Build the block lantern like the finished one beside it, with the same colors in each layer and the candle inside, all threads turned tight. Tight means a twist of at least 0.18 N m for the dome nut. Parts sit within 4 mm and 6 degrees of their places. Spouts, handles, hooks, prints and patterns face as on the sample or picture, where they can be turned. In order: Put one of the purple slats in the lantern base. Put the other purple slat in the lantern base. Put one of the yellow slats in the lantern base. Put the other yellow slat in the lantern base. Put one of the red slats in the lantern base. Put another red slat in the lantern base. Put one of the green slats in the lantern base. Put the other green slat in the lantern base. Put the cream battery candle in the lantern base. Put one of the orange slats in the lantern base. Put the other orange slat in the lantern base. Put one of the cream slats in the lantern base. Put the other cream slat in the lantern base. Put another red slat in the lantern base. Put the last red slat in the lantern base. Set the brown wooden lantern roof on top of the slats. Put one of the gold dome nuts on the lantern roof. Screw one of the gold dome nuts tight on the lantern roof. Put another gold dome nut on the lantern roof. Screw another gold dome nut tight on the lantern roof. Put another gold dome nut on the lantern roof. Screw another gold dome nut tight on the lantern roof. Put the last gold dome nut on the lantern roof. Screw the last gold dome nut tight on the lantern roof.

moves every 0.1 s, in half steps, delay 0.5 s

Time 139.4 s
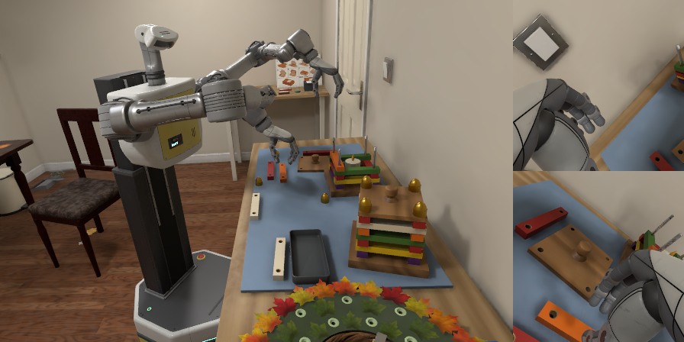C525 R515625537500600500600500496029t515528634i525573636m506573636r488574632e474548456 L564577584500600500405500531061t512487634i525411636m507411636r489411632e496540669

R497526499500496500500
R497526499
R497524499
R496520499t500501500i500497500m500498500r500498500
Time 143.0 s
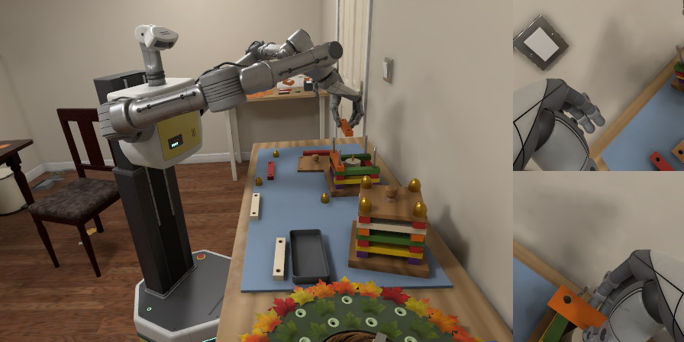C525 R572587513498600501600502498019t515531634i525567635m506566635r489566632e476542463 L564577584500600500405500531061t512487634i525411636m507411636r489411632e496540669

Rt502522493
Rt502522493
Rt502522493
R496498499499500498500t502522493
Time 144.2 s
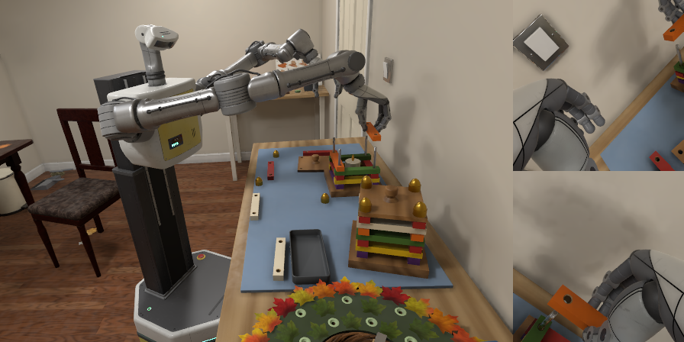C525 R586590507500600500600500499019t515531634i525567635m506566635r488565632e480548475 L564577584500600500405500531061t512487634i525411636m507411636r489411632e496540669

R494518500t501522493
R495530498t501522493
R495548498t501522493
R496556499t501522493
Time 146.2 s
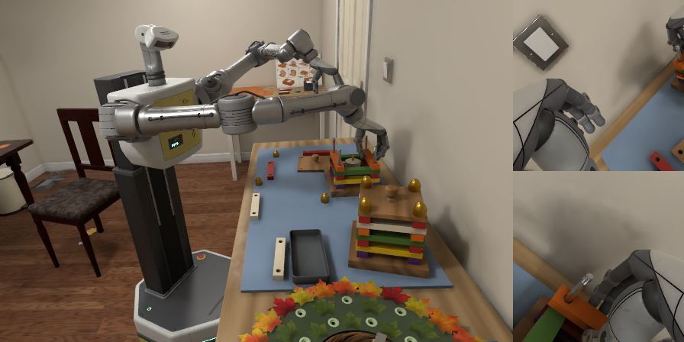C525 R586613507500600500600500500029t515527634i525572636m507571635r489570632e481560472 L564577584500600500405500531061t512487634i525411636m507411636r489411632e496540669

R496464499 L480500473500502500500t501492500i500507500m500507500r500507500
R496440499 L467504457500514500500t502489500i500510500m500510500r500510500
R492422496 L457510445500526500500t502491500i500510500m500505500r500505500
R477414485 L453514440500532500500t500497500i499505500m500506500r500505500
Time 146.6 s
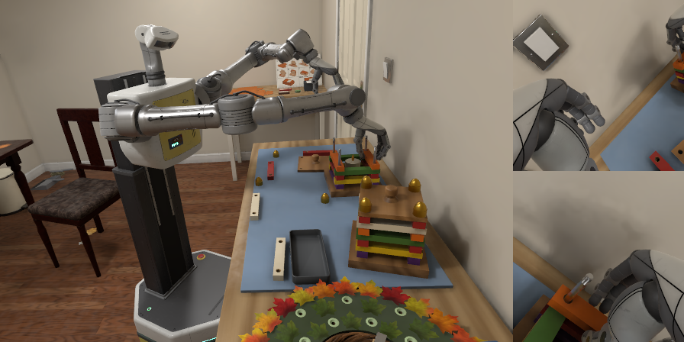C525 R586613507500600500600500500030t515527634i525573635m507574635r489574632e481560472 L564577584500600500405500531061t512487634i525411636m507411636r489411632e496540669

R462414471500504500500 L453516440500536500500t500498500i500504500r500504500
R442430453500508500500 L455516440498540501500i500503500m500501500
R425450440500510500500 L458516443498540501500t500492499i500506499m500502499
R416464433501512502500e453474400 L459516447500538500500t500499500i500500499m500501500e522512484
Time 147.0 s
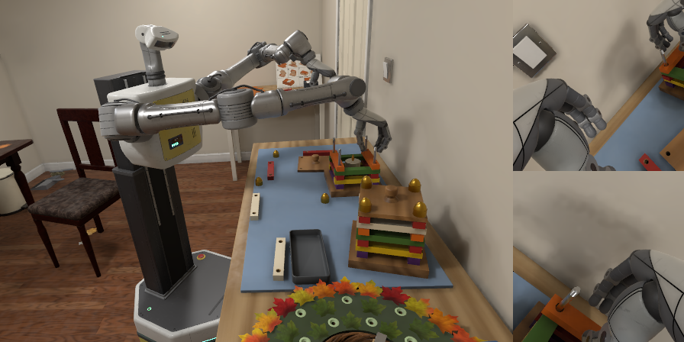C525 R586602507500600500600500500030t515528634i525573635m507574635r489574632e480554472 L558578576500600500408500540040t514477634i525421636m507421636r489420632e499542667

R413470431501514502500 L461516450500538500500i500498500
R413476431501514502500 L463514452498538501500
R413482431501514502500 L464516453498538501500t500501500
R413484431501516502500 L464516453500540500500
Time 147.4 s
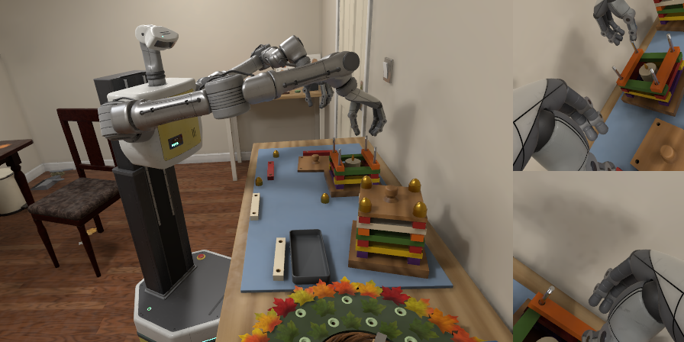C525 R577589500501600499600499497030t515528634i525573635m507574635r489574632e476546462 L550582565500600500421500561034t514475634i525425636m507423636r489424632e503544665

R415486431501516504500 L465516455500538500500
R415488429501516504500 L465514455500538500500
R413490430501516502500 L467514457500538500500
R413490430499518503500 L467514457501538502500
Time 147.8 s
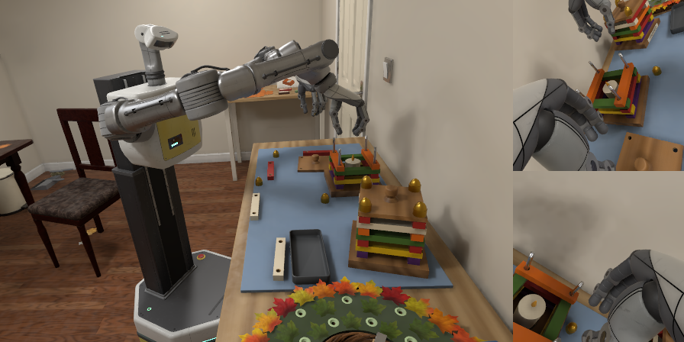C525 R557582483501600500599499485030t515528634i525573635m507574635r489574632e460538436 L541586553500600500445500583033t515474634i525425635m507425636r489424632e509547660

R413490431499518503500 L465514457501538502500
R413492431501516502500 L465516457500540500500
R413492430501516502500 L468516458498540501500
R413494430501518502500 L468514458498538501500
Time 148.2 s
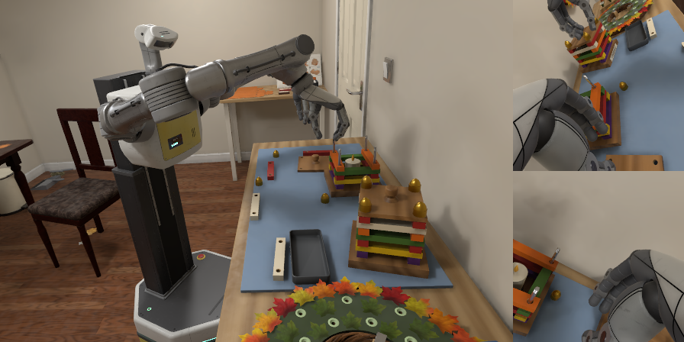C525 R542580470501600500597499475030t515528634i525573635m507574635r489574632e449535425 L535589544501600500467500595033t515474634i525425636m507425636r489424632e514551656

R413494430501518502500 L468514458500538500500
R413496431501516502500 L468516458500538500500
R413496431499516504500 L468516458500538500500
R413496430499516503500 L469516460500538500500e527516439
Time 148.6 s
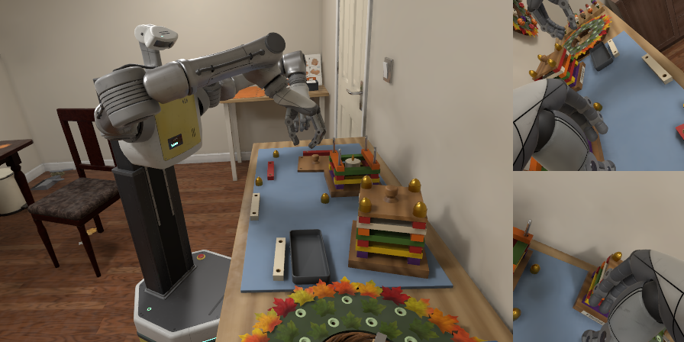C525 R522578454501600500592499462030t515528634i525573635m507574635r489574632e427532411 L528593534500600500500500600033t515474634i525425636m507425636r489424632e522557646

R415496431501514502500 L469516460500538500500e526518437
R413496431501514502500 L469516460500538500500
R416498433501512502500 L468516458500538500500
R422498439501510502500 L469518460500538500500
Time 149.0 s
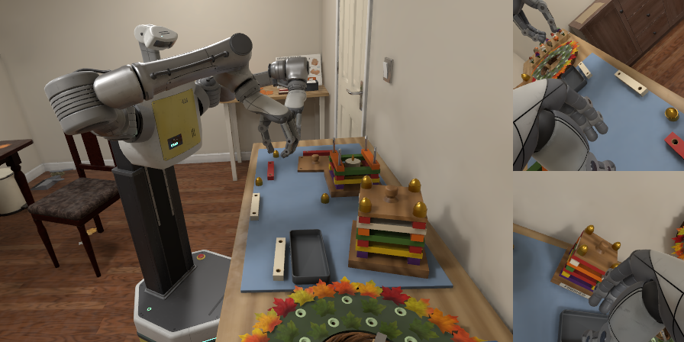C525 R503577439501600500587499450030t515528634i525573635m507574635r489574632e407532404 L521597525500600500529500596033t515474634i525425636m507425636r489424632e529563634

R432498448498508501500 L469518460500538500500
R450498461498506501500 L468518458500538500500
R466498476 L468520458500538500500
R483498489 L468520458498538501500
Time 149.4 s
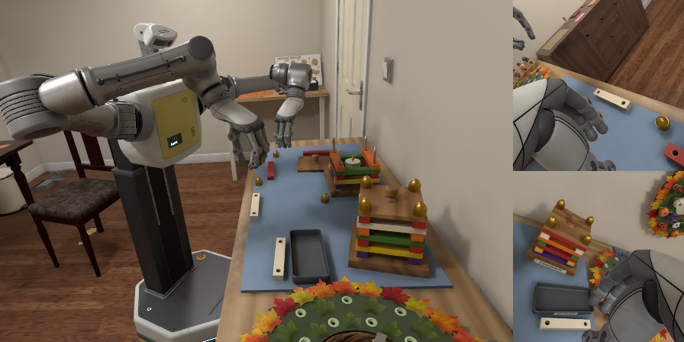C525 R485577424500600500581500442030t515528634i525573635m507574635r489574632e385532401 L514601516500600500555500583033t515474634i525425636m507425636r489424632e534567621

L468520458498538501500
L466522459499538498500
L465524457499538498500
L464524453500538500500
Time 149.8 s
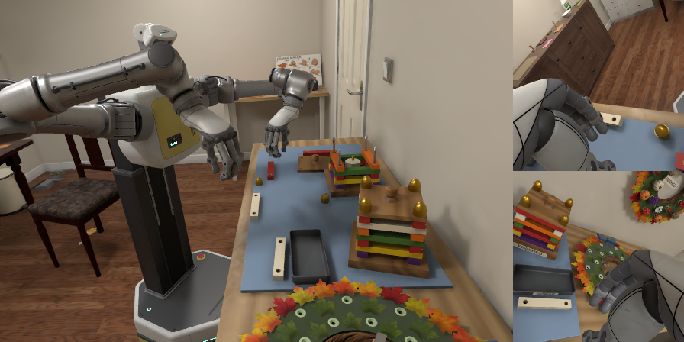C525 R475577415500600500579499438030t515528634i525573635m507574635r489574632e373533402 L509605507500600501574500567033t515474634i525425636m507425636r489424632e536570609

L461526452500538500500
L461530452500538500500
L461534452498538501500e479512412
Re504504501 L463538452497534499500
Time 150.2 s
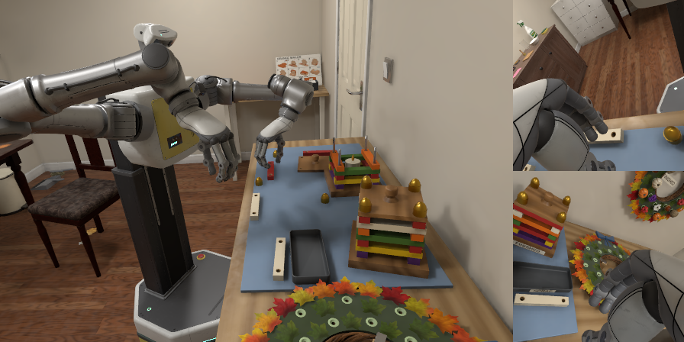C525 R474577414500600500579500438030t515528634i525573635m507574635r489574632e370533402 L502610498500600500590500543033t515474634i525425636m507425636r489424632e537575592

L468538458499530498500
L475534473499520498500
L484528486
L494514496498502501500
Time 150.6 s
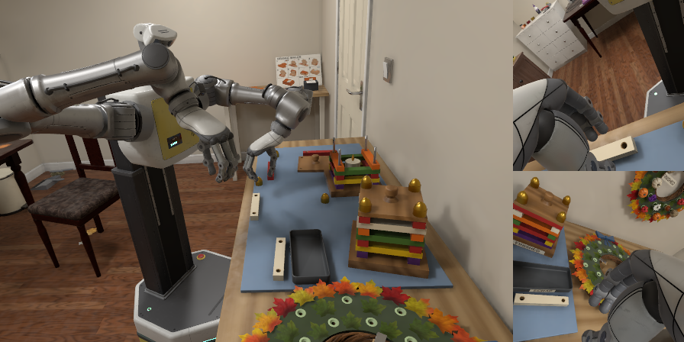C525 R473577414500600500579500438030t515528634i525573635m507574635r489574632e370533402 L494616487499600501599500515033t515474634i525425636m507425636r489424632e534579573

L498504501
hold
hold
hold
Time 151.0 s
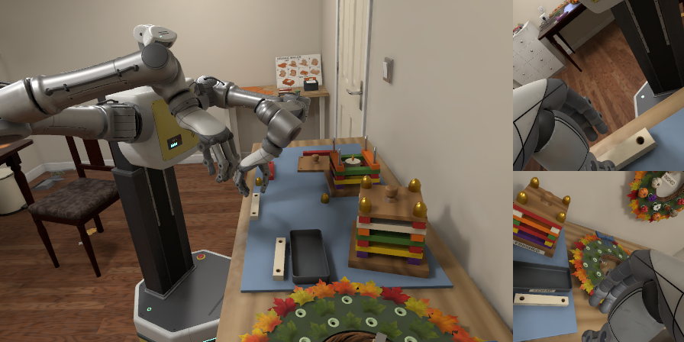C525 R473577414500600500579500438030t515528634i525573635m507574635r489574632e371533402 L487625478500600501600500496033t515474634i525425636m507425636r489424632e528582558

hold
R499498504 L501498504
R501498508 L502500506
L502500506
hold
R499496503
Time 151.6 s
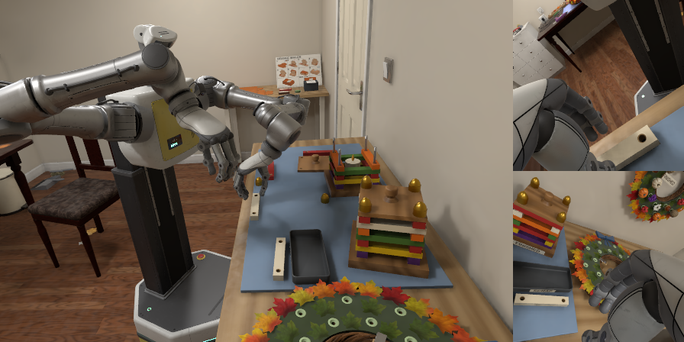C525 R473577414500600500579500438030t515528634i525573635m507574635r489574632e370533402 L487626478500600500600500496033t515474634i525425636m507425636r489424632e528583558

hold
L499502503
L498512505500502500500
L496522506
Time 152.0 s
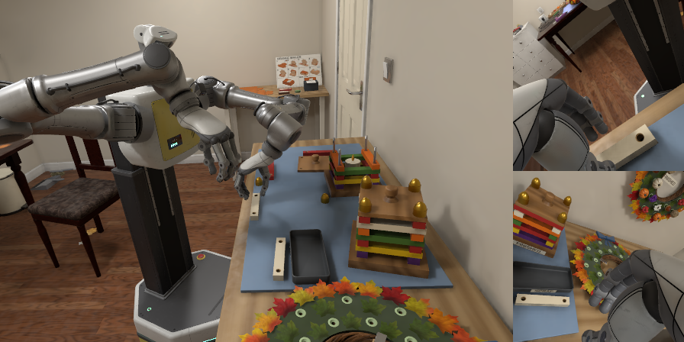C525 R474577415500600500579500438030t515528634i525573635m507574635r489574632e371533402 L488626478500600500600500496033t515474634i525425636m507425636r489424632e528583558

L498526505500502500500
L499526503t500498500i500503500m500503500r500503500
L499524503t501496500i500505500m500506500r500506500
L499520503i500506500
Lt501496501i500506500m500506500r500506500
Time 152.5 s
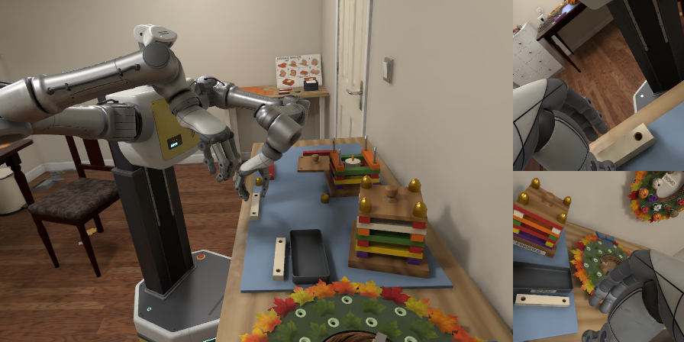C525 R474577415500600500579500438030t515528634i525573635m507574635r489574632e371533402 L487629479500600500600500495033t515474634i525425636m507425636r489424632e528585558

Li500506500m500506500r500506500
L499498503t500499500i500503500m500506500r500506500
Lt501493498i499503499m500501499r500505500
Lt502484495i499507497m500502498r500502499
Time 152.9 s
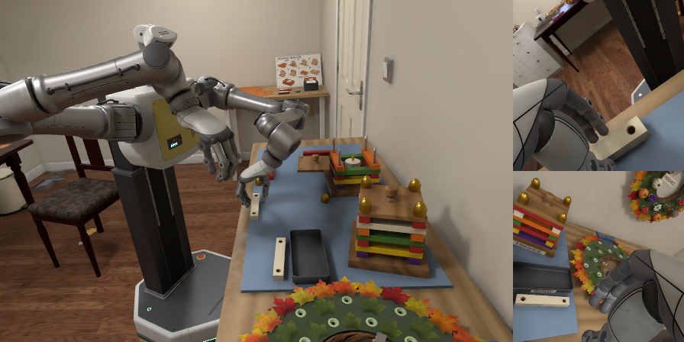C525 R474577415500600500579500438030t515528634i525573635m507574635r489574632e371533402 L487635479500600500600500494025t515471634i525429636m507430636r489429632e527588559

Lt502476492i498510496m499504497r500504499
L499494503t502478493i499511496r500504498
L499482503t502478493i499513496m500507497
L501464504499498498500t502479493
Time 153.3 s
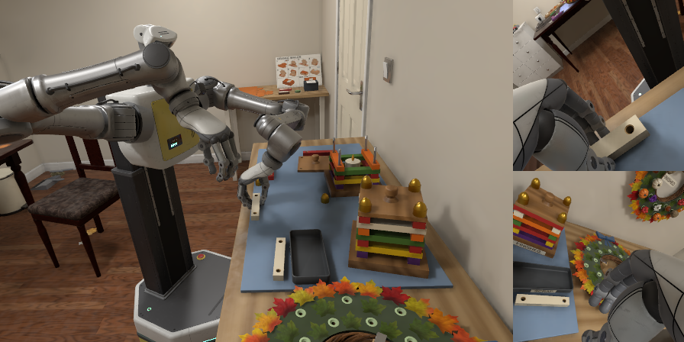C525 R474577415500600500579500438030t515528634i525573635m507574635r489574632e371533402 L487635479500600500600500494021t515471635i525433636m507434636r489435632e527588559

L506440506500492500500t502478493m500506498
L517424511500482500500t502478493i498512496r500504499
L532418518500472500500t502478493
L544420527500466500500t502478493e525454551
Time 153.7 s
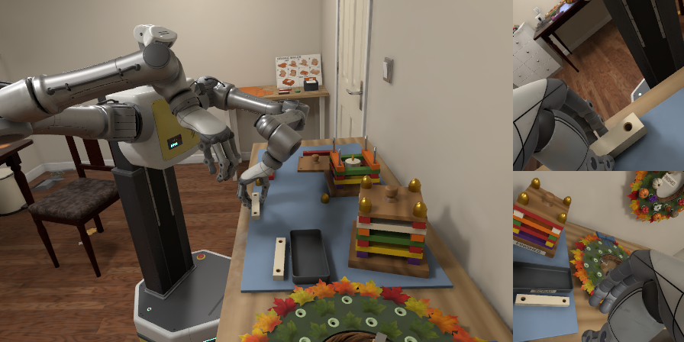C525 R474577415500600500579500438030t515528634i525573635m507574635r489574632e371533402 L487633479500600500600500494019t515468634i525433635m506433635r489435632e527588558

L553428530500464500500t502478493e524458559
L558438530500464500500t502478493e520464561
L558450530500464500500t502478493e515472560
L558456530500464500500t502478493e513478559
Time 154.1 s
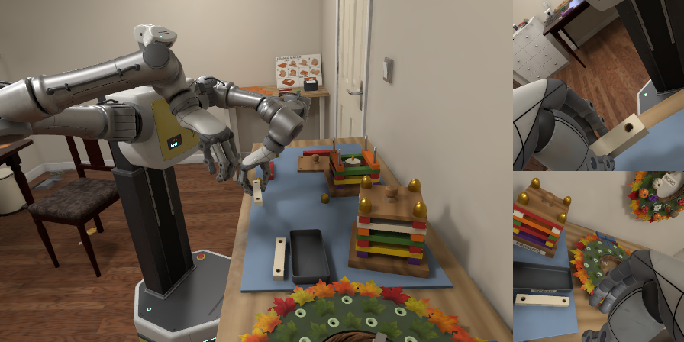C525 R474577415500600500579500438030t515528634i525573635m507574635r489574632e371533402 L490621480500600500600500504019t515468634i525433635m507433635r489434632e529582561

L560462531500464500500t502478493e510480558
L560466531500464500500t501478493e508482557
L560466531500464500500t501478493e507478555
L558470532500464500500t501478493
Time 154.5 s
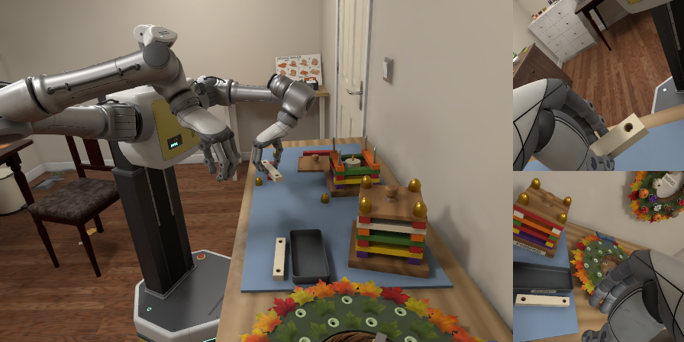C525 R474577415500600500579500438030t515528634i525573635m507574635r489574632e371533402 L502607486501600500595499530019t515468634i525433635m507434635r489435632e534573573

L558472532500464500500t501478493
L560472531500464500500t501478493
L561478533500464500500t501478493
L563478533499462498500t501478493
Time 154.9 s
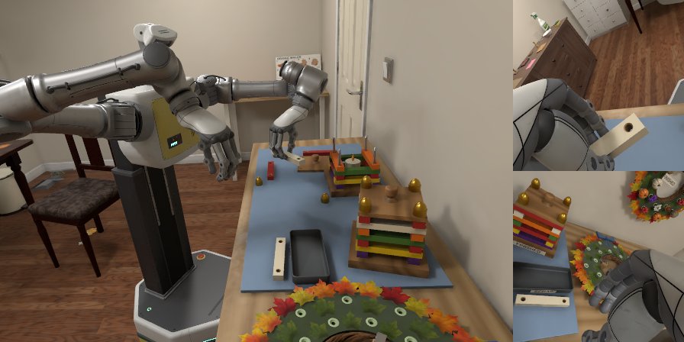C525 R474577415500600500579500438030t515528634i525573635m507574635r489574632e371533402 L517598493500600500582500558019t515468634i525433635m507434635r489435632e537567589

L565478534499462498500t501478493
L566480536500464500500t501478493
L569482537500464500500t501478493
L573484537499464498500t501478493e493484539
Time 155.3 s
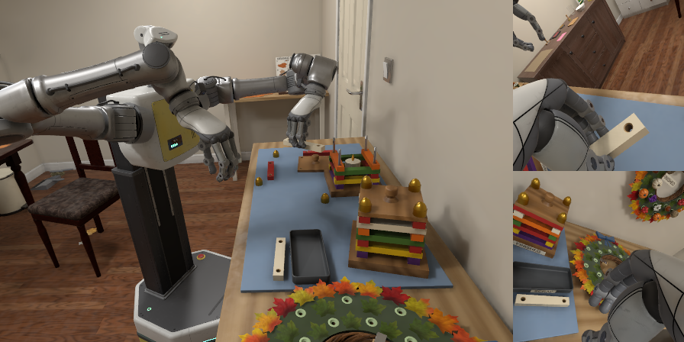C525 R474576415500600500579500438030t515528634i525573635m507574635r489574632e371534403 L528593498500600501566500576019t515468634i525433635m507434635r489435632e537564597

L576486540499464498500t501478493r500505498
L579490542499464498500t501478493
L576496540500468500500t501478493
L570500534500474500500t501479493r500504499
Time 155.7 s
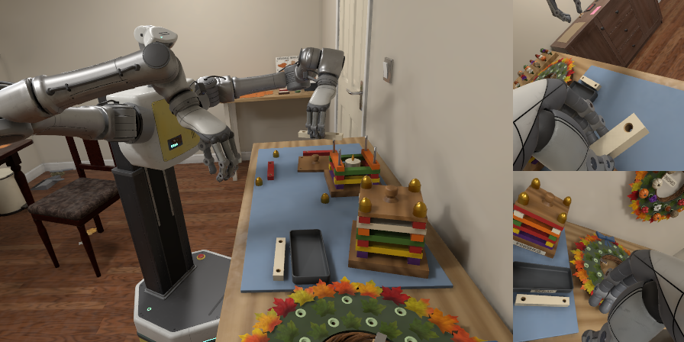C525 R474577415500600500579500438030t515528634i525573635m507574635r489574632e371534402 L545588506500600500539500592019t515468634i525433635m507434635r489435632e536561610

L547506523499486498500t501479493
L526510514501494497500t501478493
L509506507t501478493
Lt501478493r500505498
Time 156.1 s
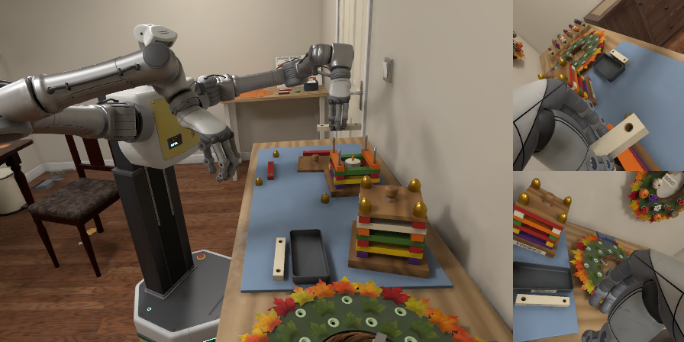C525 R474577415500600500579500439030t515528634i525573635m507574635r489574632e371533402 L560587514500600500516500599019t515468634i525433635m507434635r489435632e535558616

Lt501478493
Lt501479493
Lt500479493r500504498
Lt500479493
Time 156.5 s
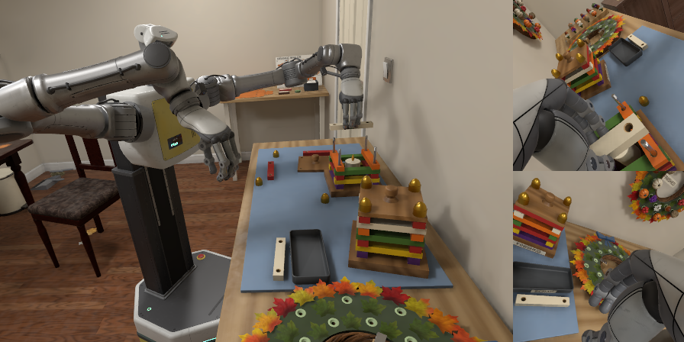C525 R474577415500600500579500438030t515528634i525573635m507574635r489574632e371533402 L569588518500600500507500600019t515468634i525433635m507434635r489435632e534559618

Lt500478493
L496498501t500478493r500503499
Lt500478493
L498498501t500478493
Lt500478493
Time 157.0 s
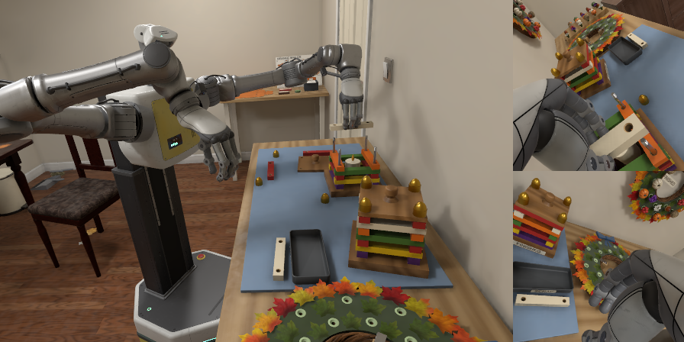C525 R474577415500600500579500438030t515528634i525573635m507574635r489574632e371533402 L569588518500600501507499600019t515469634i525433635m507434635r489435631e534559618

Lt500478493
L498508501t500478493m500505498
L496522501498504501500t500478493
L496530501t500478493
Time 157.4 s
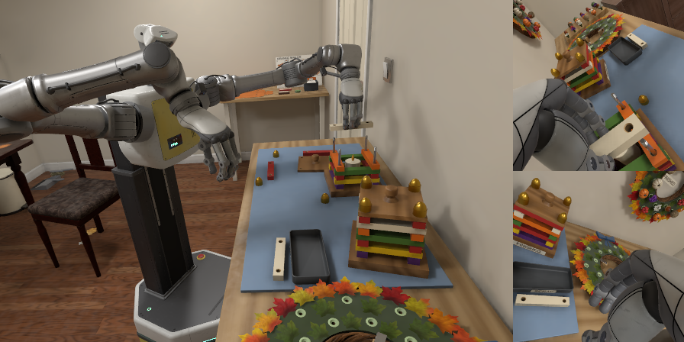C525 R474577415500600500579500438030t515528634i525573635m507574635r489574632e371533402 L569588518500600501507499600019t515468634i525433635m507434635r488435631e534559618

L498528501500502500500t500478493
L498524501t500478493
L498520501t500478493
L498522501t500478493
L499530503t500479493e500510500
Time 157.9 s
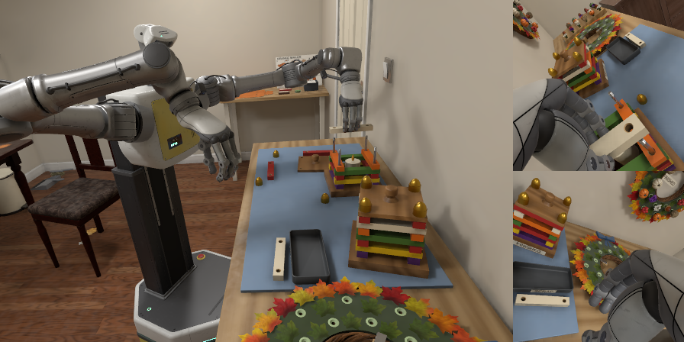C525 R474577415500600500579500438030t515528634i525573635m507574635r489574632e371533402 L569593517500600500508500600019t515468634i525433635m507434635r488435631e534561618

L499542503t500478493
L499550503t500478493
L498544501t500478493
L498528501t500480494i499510497
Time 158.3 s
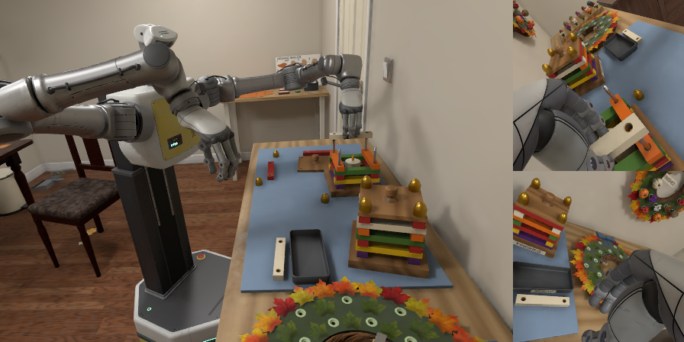C525 R474577415500600500579500438030t515528634i525573635m507574635r489574632e371533402 L569597517500600500509500600019t515469634i525433635m507434635r488434631e534563618

L498512501t500491498i499505499m500502499r500502499
R498498501 Lt500501500i499500500m500499500r500499500
Li500499500
L499500503m500499500r500499500
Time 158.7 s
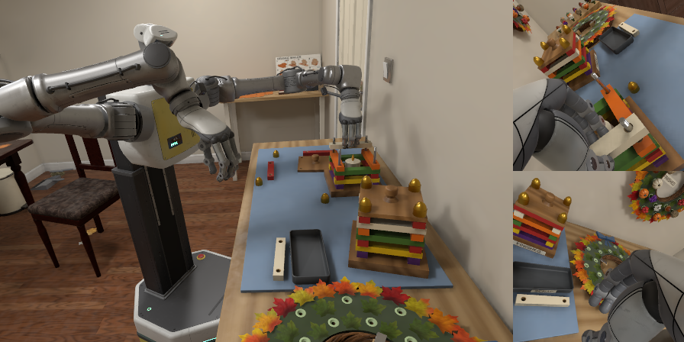C525 R474577415500600500579500438030t515528634i525573635m507574635r489574632e371533402 L569607517500600500509500600019t515469634i525433635m507434635r488434631e534567619

Lt500500499i500499500m500499500r500499500
Lt500501500i500498500m500498500r500497500
Lt499504500i500495500m500496500r500495500
Li500496500r500496500
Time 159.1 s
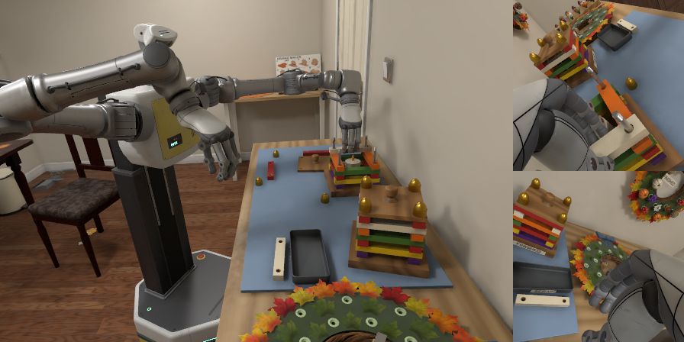C525 R474576415500600500579500438030t515528634i525573635m507574635r489574632e371533402 L569609517500600500509500600022t515471634i525433636m507433635r488434631e534569619

Lt500501500i500497500m500496500r500495500
Lt500499500
Lt500498500
hold
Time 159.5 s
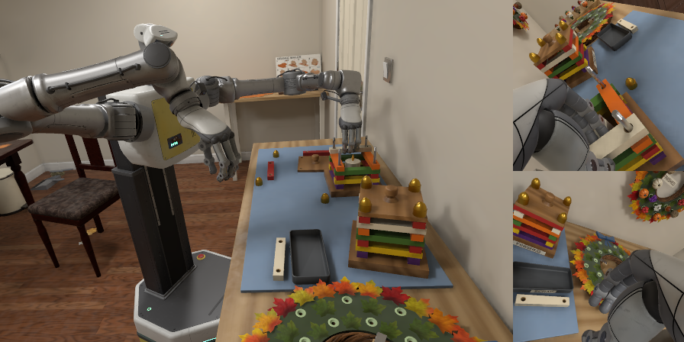C525 R474577415500600500579500438030t515528634i525573635m507574635r489574632e371533402 L569610517500600500509500600027t515472634i525430636m507430635r488430631e534569620

hold
L498486501
L498468501
L499446503
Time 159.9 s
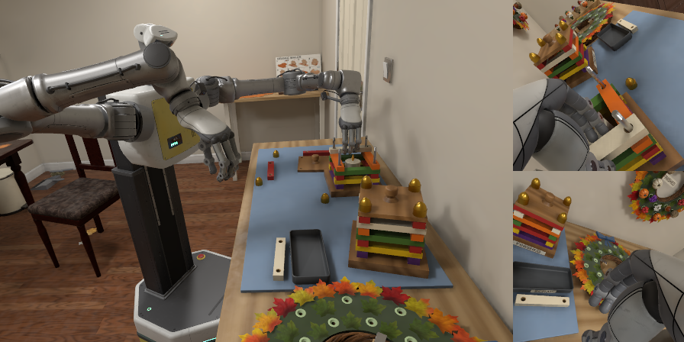C525 R474577415500600500579500438030t515528634i525573635m507574635r489574632e371533402 L569610517500600500509500600030t515473634i525427636m507426635r488426631e534569620

L497430503
L496422501
L498424501
L498440501e503468484
L499462503
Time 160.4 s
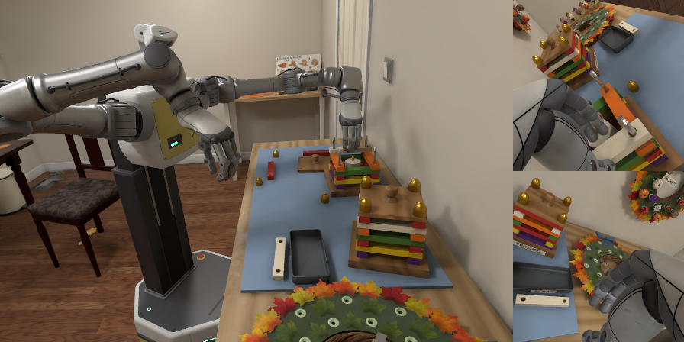C525 R474577415500600500579500438030t515528634i525573635m507574635r489574632e371533402 L569605517500600500509500600030t515472634i525427636m507426635r488425631e534568619

L499480503
hold
hold
hold
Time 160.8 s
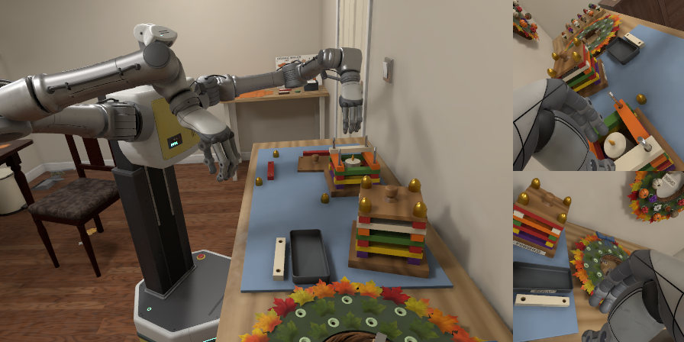C525 R474577415500600500579500438030t515528634i525573635m507574635r489574632e371533402 L569590517500600500509500600030t515472634i525427636m507426635r488425631e534561618

B499496500
B494487500
B488473500
B482460500
B479451500
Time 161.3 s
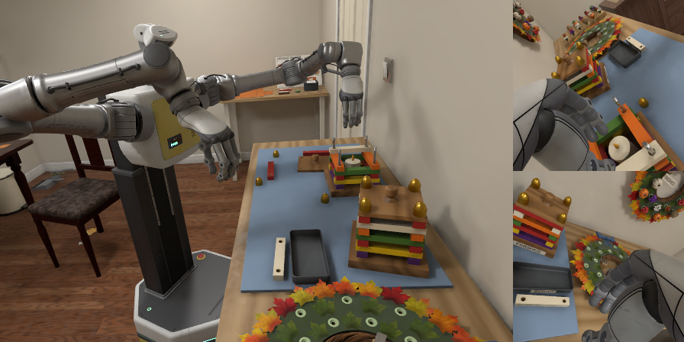C525 R474577415500600500579500438030t515528634i525573635m507574635r489574632e371533402 L569586517500600500509500600030t515472634i525427636m507426635r488425631e534558617

B477448501
B477449501
B480454500
B484463500
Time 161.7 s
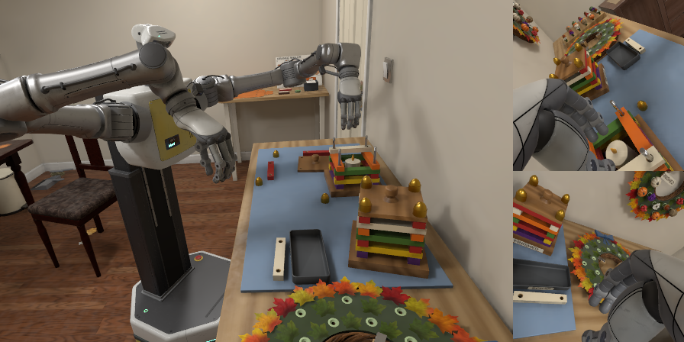C525 R470576412499600499579500438030t515528634i525573635m507574635r489574632e366533399 L565587515499600500509500600030t515472634i525427636m507426635r488425631e529558613

B489476500
B495490500
hold
hold
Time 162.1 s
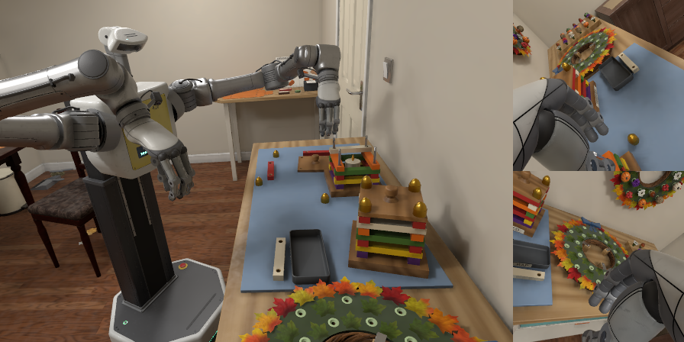C525 R450577396500600500579500439030t515528634i525573635m507574635r489574632e348533384 L545586499500600500509500600030t515472634i525427636m507426635r488425631e511558599

hold
L492494496
hold
hold
